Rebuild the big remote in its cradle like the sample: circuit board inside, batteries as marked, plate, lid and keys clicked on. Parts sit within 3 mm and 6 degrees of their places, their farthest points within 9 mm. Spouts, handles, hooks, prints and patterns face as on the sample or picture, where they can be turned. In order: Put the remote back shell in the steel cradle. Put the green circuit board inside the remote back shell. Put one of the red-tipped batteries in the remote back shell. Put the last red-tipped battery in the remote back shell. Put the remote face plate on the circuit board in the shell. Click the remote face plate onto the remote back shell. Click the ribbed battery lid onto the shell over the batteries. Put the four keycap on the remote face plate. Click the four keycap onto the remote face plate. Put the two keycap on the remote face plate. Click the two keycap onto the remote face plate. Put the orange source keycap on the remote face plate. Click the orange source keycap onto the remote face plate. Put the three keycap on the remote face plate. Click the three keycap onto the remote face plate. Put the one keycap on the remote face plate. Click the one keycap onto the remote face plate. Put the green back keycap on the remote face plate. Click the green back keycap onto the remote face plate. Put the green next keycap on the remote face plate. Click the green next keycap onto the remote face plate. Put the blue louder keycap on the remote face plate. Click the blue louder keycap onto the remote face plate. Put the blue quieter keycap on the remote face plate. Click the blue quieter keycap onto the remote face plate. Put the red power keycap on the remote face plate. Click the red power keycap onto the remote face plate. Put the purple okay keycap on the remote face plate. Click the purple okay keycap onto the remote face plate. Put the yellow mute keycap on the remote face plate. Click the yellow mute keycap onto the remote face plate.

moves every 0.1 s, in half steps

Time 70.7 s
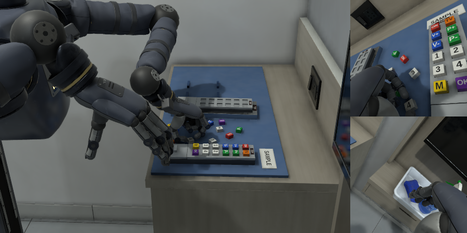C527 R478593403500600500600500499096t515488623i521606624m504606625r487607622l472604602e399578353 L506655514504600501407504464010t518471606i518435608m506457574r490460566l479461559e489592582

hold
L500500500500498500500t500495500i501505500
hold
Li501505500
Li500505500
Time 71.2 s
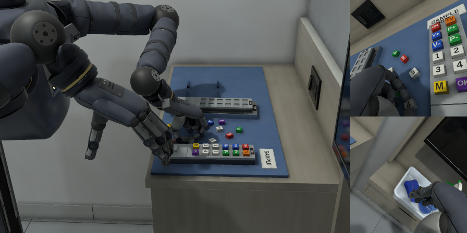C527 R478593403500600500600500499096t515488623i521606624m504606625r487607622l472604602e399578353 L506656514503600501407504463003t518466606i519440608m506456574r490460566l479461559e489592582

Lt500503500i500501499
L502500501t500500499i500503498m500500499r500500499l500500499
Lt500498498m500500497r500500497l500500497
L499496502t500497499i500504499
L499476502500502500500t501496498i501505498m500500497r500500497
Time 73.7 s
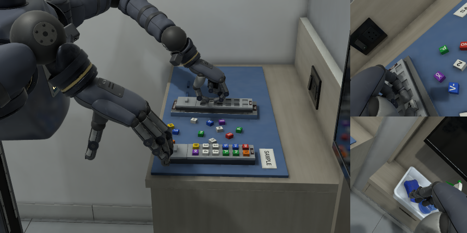C527 R478593403500600500600500499096t515488623i521606624m504606625r487607622l472604602e399578353 L523648555503600499401503516004t518467607i518442608m507455563r489458556l478458551e450579622

L500508500
hold
hold
hold
L500502500t500497498i501504498
Lt500500501i500501500
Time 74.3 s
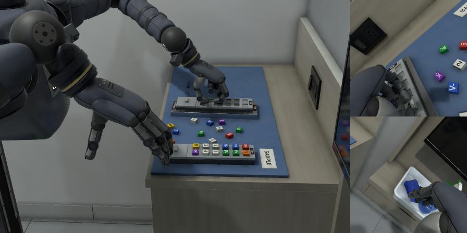C527 R478593403500600500600500499096t515488623i521606624m504606625r487607622l472604602e399578353 L523648555503600499401503516004t518467607i518442608m507455563r489458556l478458551e450579622

Lt500502500i500498500
L500500500t500504501i499497500
L500494500t500503500i499496500
L500488500t500501500i500496500m500501503r500501502l500501501
Lt500499499i500498500m500500506r501503503l500501503
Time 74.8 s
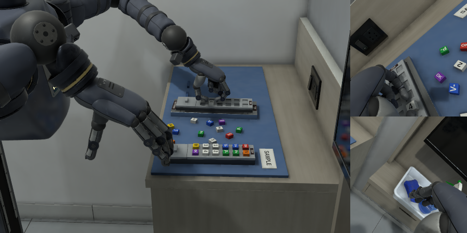C527 R478593403500600500600500499096t515488623i521606624m504606625r487607622l472604602e399578353 L523647555503600499401503516009t518470607i518437608m507456565r490458557l478459552e450579622

Lm500500506r500501506
Lm500500506r500501504l501501506
Lm500501505r500500503
Lt500496500i501505500m500501504r500500505l501501505
L499498502t500495500
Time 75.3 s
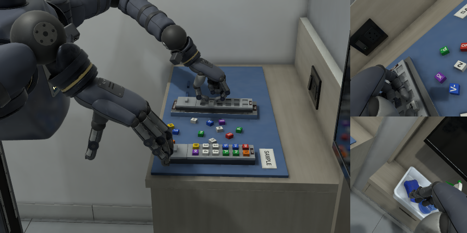C527 R478593403500600500600500499096t515488623i521606624m504606625r487607622l472604602e399578353 L523647555503600499401503516005t518468606i518439608m507457573r490460565l479461559e450579622

Li501506500
Li500505500
L500502500t500499500i500505500
L500504500t499498500i500505499
L500506500t500497500i501504499
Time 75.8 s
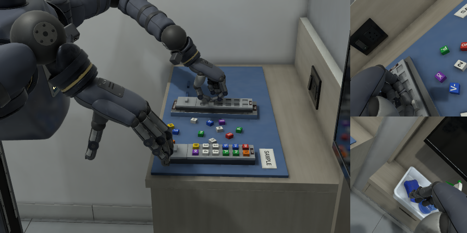C527 R478593403500600500600500499096t515488623i521606624m504606625r487607622l472604602e399578353 L523647555503600499401503516000t517464606i519447608m507457574r490460566l479461560e450579622

L500512500500498500500t500497500
L499518502t500496500
L497526501500498500500
L496534503502496501500t500497501
L497540501
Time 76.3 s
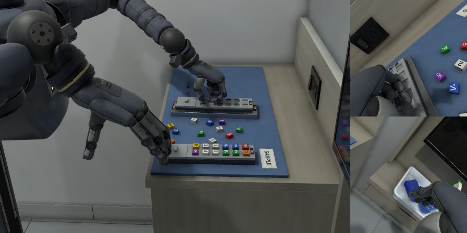C527 R477593403500600500600500500096t515488623i521606624m504606625r487607622l472604602e399578353 L523648555506600499401506513000t517460604i520448606m507457574r490460566l479461560e450580622

L496544503
L498546504
L498540504t501504502i499499502
L499520502501502507500t501501502r500500499l500500499e505496498
R508500502 L502500501502504505500t501499501i500502501m500500497r500500497l500500497e503490499
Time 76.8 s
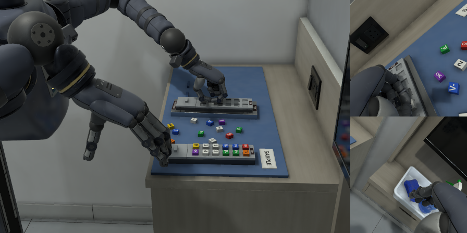C527 R477594403500600500600500499096t515488623i521606624m504606625r487607622l472604602e399578353 L523649555504600499401504514000t517460604i520448605m507457574r490460566l479461559e450579622

L499496502501504503500t501497500i500503500l501500497
L499498502t501496499m500500497r500500497
Lt501496499i500503499m500500497r500500497l501499497
Li501503499m500500497
R502500501 L501498498r500500498l500500498
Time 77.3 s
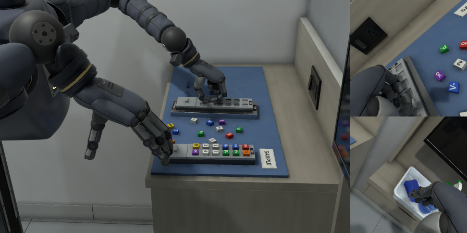C527 R478593403500600500600500499096t515488623i521606624m504606625r487607622l472604602e399578353 L523648555503600499401503515000t517460605i520449606m507457568r490460561l479460555e450579622

L501490494500498500500t501500500i500499500m499500500r500499500l501500500
L501482485500496500500t500507501i499491501m499500504r500500502l500500502
L504484466500490500500t500511502i498486501m500500506l500500503
L508492447500484500500t500511502i498488501r500500502l499500503
L509500432500480500500r500500502l500500502
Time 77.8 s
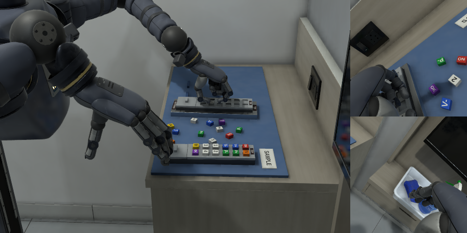C527 R478593403500600500600500499096t515488623i521606624m504606625r487607622l472604602e400578353 L524645547503600499400503506010t518470607i518435608m506457574r490460563l478460558e457579618

L510506426500478500500t500503499r500500502e581506446
Re500502500 L510508426500476500500t500501499r500500502l500500501e584506436
L508514430500476500500r500500502l500501501e577514432
L506528446500480500500e559520441
L504540466500484500500
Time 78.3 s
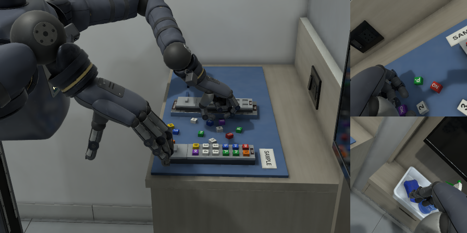C527 R478593403500600500600500499096t515488623i521606624m504606625r487607622l472604602e400578353 L527650529503600500401503486012t518472606i518434608m507457574r490460566l478461559e477582603

L501540485500488500500
L500530496
L500516500
hold
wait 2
Lt500495500i501505500
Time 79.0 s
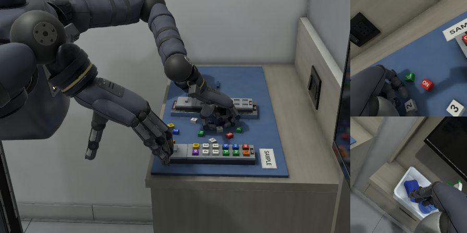C527 R478593403500600500600500499096t515488623i521606624m504606625r487607622l472604602e399578353 L527655528503600500402503482012t518472606i518434608m507457574r490460566l478461559e479586599

hold
Li500505500
Li500505500
Lt500499500i500505500
Lt500501499i500502499
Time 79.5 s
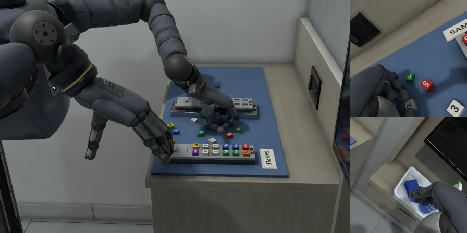C527 R478593403500600500600500499096t515488623i521606624m504606625r487607622l472604602e399578353 L527655528503600500402503482005t518468607i518440609m507457574r490460566l478461559e479586599

Lt500498498i501503497m500500498r500500498l501500498
L498500499500502500500t500495497i501505496m500500497r500500497
L500486500500512500500m500500497r500500497l501499497
L501470503500524500500t500494497i501507497m500500497r500500497
L501462507500544500500m500500497r500500497l501500498
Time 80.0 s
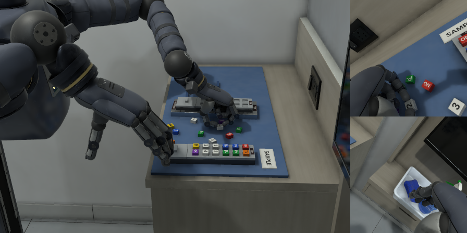C527 R478593403500600500600500499096t515488623i521606624m504606625r487607622l472604602e399578353 L527652528503600500400503491004t518468606i518440608m507457570r490460563l479460556e478584601

L501464514500564500500m500500497r500500497l500500498e453460550
L502470526500574500500
L503478533500576500500m500500497r500500497l500500498
L503486533500566500500e455468533
L505492530498556499500m500500497r500499498l500499498e473468517
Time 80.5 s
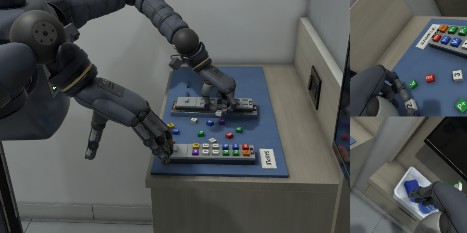C527 R478593403500600500600500499096t515488623i521606624m504606625r487607622l472604602e400578353 L527646534503600499414503552004t518468606i518440608m507457566r490460559l479460553e464574613

L506496528500552500500
L506496528500550500500
L504496527500548500500m500499499r499499499l500499499e489510508
L504496527500548500500e491536509
Re497494501 L502498530500556500500e494552506
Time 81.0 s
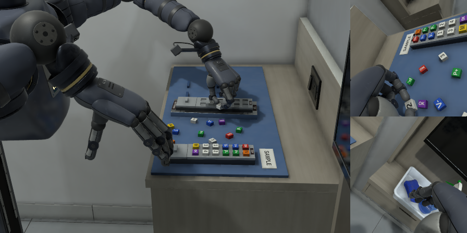C527 R478593403500600500600500499096t515488623i521606624m504606625r487607622l472604602e399578353 L529644542502600498446503584005t518468606i518440608m507456564r490459557l478459552e461574616

L502498535500566500500m500499499r500499499e507544495
Re502504501 L504498536500572500500
L504498536500574500500
L504506531500560500500
L503514524500538500500
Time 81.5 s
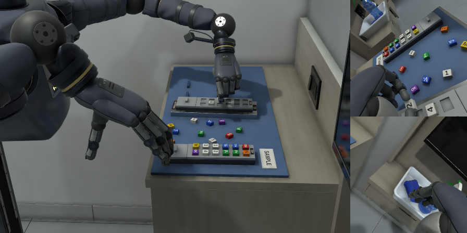C527 R478593403500600500600500499096t515488623i521606624m504606625r487607622l472604602e399578353 L530644551500600496504504600005t518468606i518440608m507455563r490458556l478459551e465583612

L501516514500520500500
hold
L500502500
hold
hold
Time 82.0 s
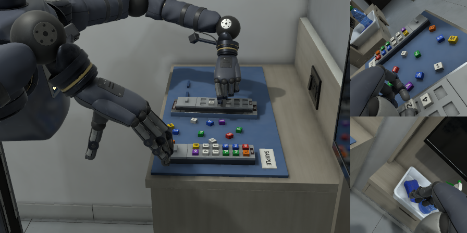C527 R478593403500600500600500499096t515488623i521606624m504606625r487607622l472604602e399578353 L530646553500600496513504599005t518468606i518440608m507455563r490458556l478459551e467584611

L499502502500498500500
L498506504500494500500
L498512504500494500500
L499514502
L500510500
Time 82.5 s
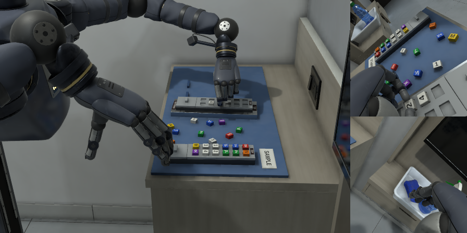C527 R478593403500600500600500499096t515488623i521606624m504606625r487607622l472604602e399578353 L529648554500600496510504599005t518467606i518440608m507455563r490458556l478459551e466585612

hold
hold
L500504500t500496499i501505498
L500502500t500499500i500502500
Lt500501500i500499500
L500502500t500503500i500497500e500492500
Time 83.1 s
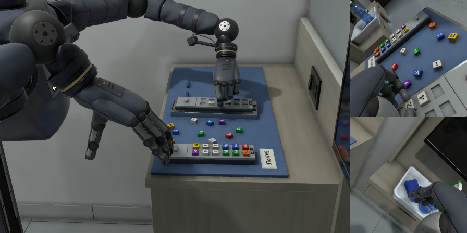C527 R478593403500600500600500499096t515488623i521606624m504606625r487607622l472604602e399578353 L529648554500600496510504599006t518468606i518439608m507455563r490458556l478459551e466585612

L500496500t500504500
L501488498t500502500i499497500m500500501r500500501
Lm500501505r500502503l500501504
L500496500i500499500m500502507r500502506l500501503
Lm500502508r500501504l501502505
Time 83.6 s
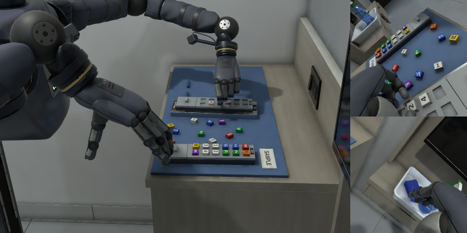C527 R478593403500600500600500499096t515488623i521606624m504606625r487607622l472604602e399578353 L529647553500600496510504599010t518471606i518436608m507457569r490460561l478460554e466583612

Lm500500506r500500503l501501504
Lt500496500i501505499m500499505r500500505l501501505
L501500498t500495500
L504500497i500505500
Li500505500
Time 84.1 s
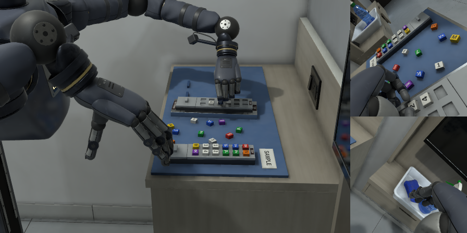C527 R478593403500600500600500499096t515488623i521606624m504606625r487607622l472604602e399578353 L530647553500600496510504599003t518466606i518441608m507456575r490460566l479461560e467583611

L502500501t500498500i500505500
L500502500t500498500i501505500
L500506500t500497500i501505500
L500512500500498500500t500497500
L501518503500496500500t500497500
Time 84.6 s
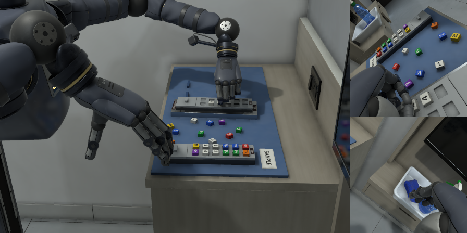C527 R478593403500600500600500499096t515488623i521606624m504606625r487607622l472604602e399578353 L530648553500600496509504599000t518462606i520449607m507456575r490460566l479461560e467584611

L498526504502496501500t500498501
L497536505502496501500t500498501
L497542505t500498502
L497546505501498503500
L497548505
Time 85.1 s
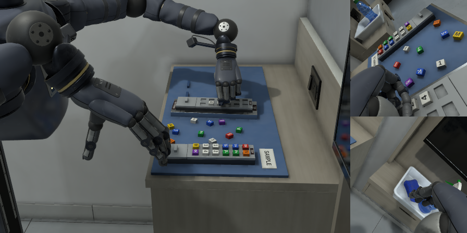C527 R477593403500600500600500499096t515488623i521606624m504606625r487607622l472604602e399578353 L530649553501600496506504600000t517460604i520448605m507456575r490460566l479461560e467585611

L497542505
L498522504503504504500t500504503i499499503
L496502503503508504500t501501502i499499502m500500499r500500499l500500499
L497498501t501499500i500502500m500500497r500500497l500500497
Lt501496499i501504499
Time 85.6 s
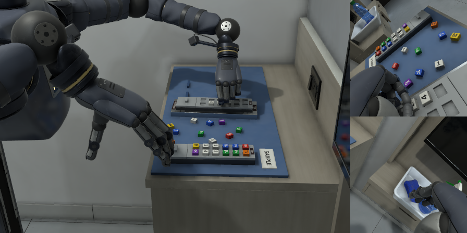C527 R478593403500600500600500499096t515488623i521606624m504606625r487607622l472604602e399578353 L530648553499600497509503600000t517461605i519448606m507456573r490460564l479461558e467585611

Lt501495498m500500497r500500497l501500497
Lm500500497r500500497l501499497
L500498500l501500498
L493484492498504499500t501499499i500500499m500500499r500499500l501500500
L482472479498510499500t500506502i499492501m500501503r500500502l500500502e502482501
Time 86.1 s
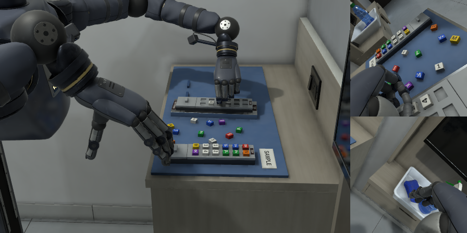C527 R478593403500600500600500499096t515488623i521606624m504606625r487607622l472604602e399578353 L529646552500600496512504599000t518460605i520448606m507456570r490460562l480461556e467584611

L461476454500520500500t500510502i498487501m499501505r500500504l500500504
L441490432500530500500t500510502i498488501r500500504
L432498423500534500500r500500502l500500502
L430500422500534500500t500502499r500500501
L430502422500536500500e525498479
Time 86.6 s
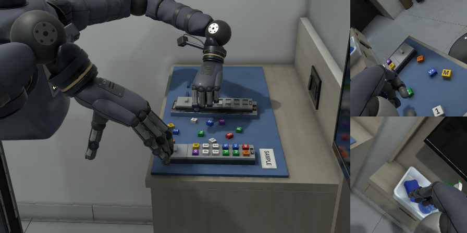C527 R478593403500600500600500499096t515488623i521606624m504606625r487607622l472604602e399578353 L512644533499600497539503592010t518471607i518435608m506457574r490460566l479461559e469583610

L430500419500536500500e530500473
Re502506501 L431500420500534500500e537498465
L432506423499534502500
L440524434499534502500
L453546448500532500500
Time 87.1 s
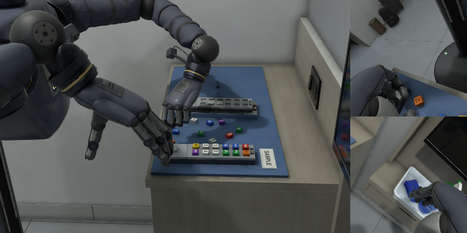C527 R478593403500600500600500499096t515488623i521606624m504606625r487607622l472604602e400578353 L495647514498600498567503574010t518470606i518435608m506457574r490460566l479461559e479584600

L475554471500522500500
L491548491499512502500
L499528502
L499510502500502500500
L500500500
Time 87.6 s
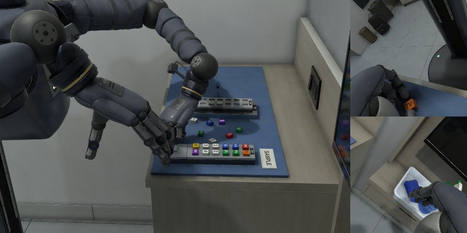C527 R478593403500600500600500499096t515488623i521606624m504606625r487607622l472604602e400578353 L493656511497600498573504568010t518470606i518435608m506457574r490460566l479461559e482589595

hold
Lt500496500i500504500
L500500500500498500500t500495500i500505500
Li500505500
Li501505500
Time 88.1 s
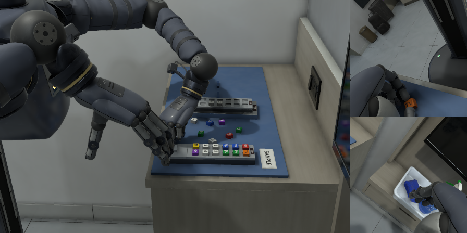C527 R478593403500600500600500499096t515488623i521606624m504606625r487607622l472604602e399578353 L493656511497600498573503569003t518466606i518439608m506457574r490460566l479461559e482589595

Li501505500
Lt500502499i500501499
Lt500499498i500503497m500499498r500500499l500500499
L502500501i500502498m501500497r500500497l500500497
L500496500500498500500t500496499i500503499m501500497
